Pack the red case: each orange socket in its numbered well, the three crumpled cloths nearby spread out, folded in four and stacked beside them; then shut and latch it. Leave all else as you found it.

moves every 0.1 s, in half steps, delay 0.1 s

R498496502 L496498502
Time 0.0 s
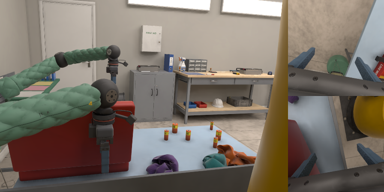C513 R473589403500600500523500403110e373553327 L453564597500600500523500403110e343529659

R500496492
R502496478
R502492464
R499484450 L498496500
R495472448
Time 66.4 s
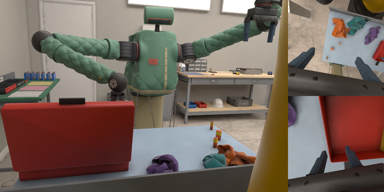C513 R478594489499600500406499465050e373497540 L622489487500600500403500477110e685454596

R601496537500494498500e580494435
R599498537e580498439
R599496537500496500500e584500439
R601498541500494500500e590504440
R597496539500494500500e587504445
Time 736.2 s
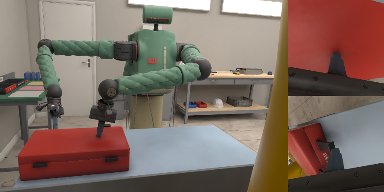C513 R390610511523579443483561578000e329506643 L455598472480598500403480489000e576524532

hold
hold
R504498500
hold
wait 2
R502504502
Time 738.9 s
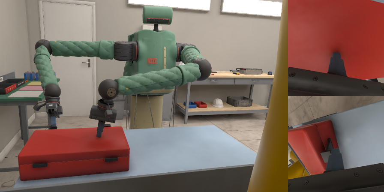C513 R393605499523579444483560578000e329507633 L455598472480598500403480489000e576524532

R508482481
R506486480
R504492482
R505494484
R505494486
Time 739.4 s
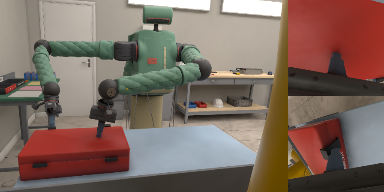C513 R394603494523579444483560578000e330508628 L455598472480598500403480489000e576524532

R505494490
R505494494
hold
hold
R502494504 L504504504
R499494512 L504494504
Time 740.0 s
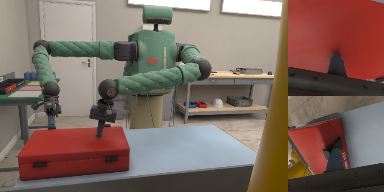C513 R394602492523580444483560578000e330508627 L455598472480598500403480489000e576524532

R498492528 L507478507
R494488544e497500532 L513462509
R491476555e498500546 L521446516e506474497
R491468557e500496550 L524442520
R494472546 L520452520
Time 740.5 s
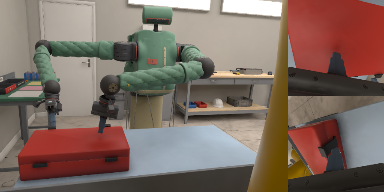C513 R392598503523579443483561578000e329507641 L458588474480598500403480489000e583517531

R496482528 L517472514
R499490512 L508486505
L504496500
L502498502
hold
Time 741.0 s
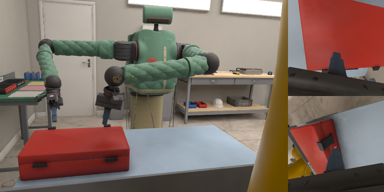C513 R391596506523579444483560578000e329506645 L460585475480598501403480488000e585516531

hold
hold
R502494504
hold
L502498502
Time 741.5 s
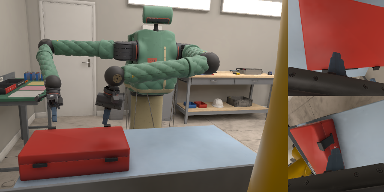C513 R391596507523579444483560578000e329506646 L460585476480598501403480489000e585516531

hold
hold
L504496504
R501494506500500500540 L507494507498500500540
R503490508502500500540 L513492513496500502540
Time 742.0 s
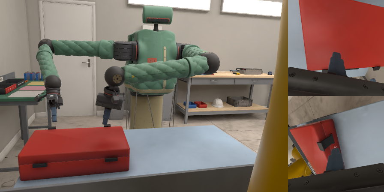C513 R391596507523579444483560578000e329506646 L461585476480598500403480489000e586516531

R503482514502500500540 L526486522494498503540
R500474522504500500540 L541480532492498505540
R500464528504502502540 L555474541488498505540
R501458532506502503540 L566470552485498507540e582476509
R501456534506500501540 L570468554483496507540
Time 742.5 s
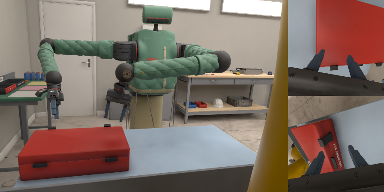C513 R391588513522582447483557580084e330504652 L473580485476596490404475489080e605511533

R499458534506500501526e502496522 L570468554483496507530
R497458534506500501500e504500520 L570468554485498507500
R499458534508500501500e502498520 L568470552485498507500
R499460532 L564472550485496507500
R500462528504500502500 L560472545487496507500
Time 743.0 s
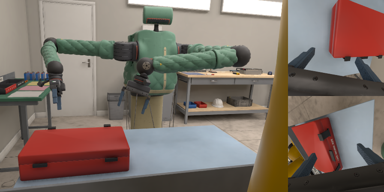C513 R390577522521585452482552584110e331502662 L493571500469591473407466491110e630504540

R500472524506500503500 L547480538490498505500
R501480514 L530484525
R499490508 L517490514496500502500
R500494504
L502498504
